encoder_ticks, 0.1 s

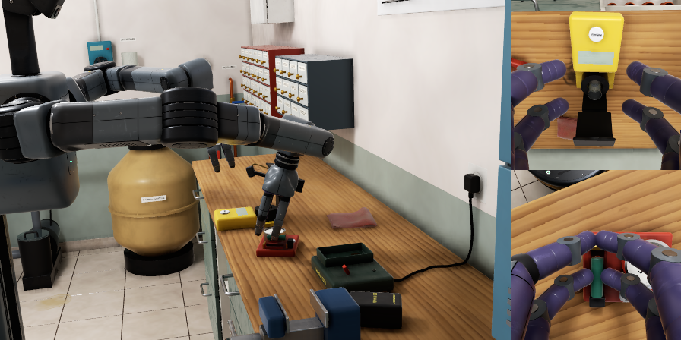R joints 96 28 -112 75 -65 82 149, 593 -41 66, -28 9 -96, 32 95 0, 0, tips 22 -8 175, 22 8 176, -22 14 176, -22 -12 176. L joints 113 75 -105 140 88 -84 -28, 519 230 199, 22 -1 -97, 4 100 0, 59, tips 22 39 176, 22 -39 176, -22 -39 176, -22 40 176. Torso joints 649. Camera 322 -1485 578, 16 96 -23, 98 -18 -5
3136,2372,779,2899,1313,2978,3746,0,22,-8,175,22,8,176,-22,14,176,-22,-12,176,3334,2905,848,3637,3044,1091,1731,59,22,39,176,22,-39,176,-22,-39,176,-22,40,176,649

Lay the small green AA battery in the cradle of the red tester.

3131,2371,777,2897,1311,2974,3745,0,22,-6,175,22,6,174,-22,9,175,-22,-7,175,3335,2905,848,3637,3044,1091,1731,60,22,40,176,22,-40,176,-22,-40,176,-22,40,177,649
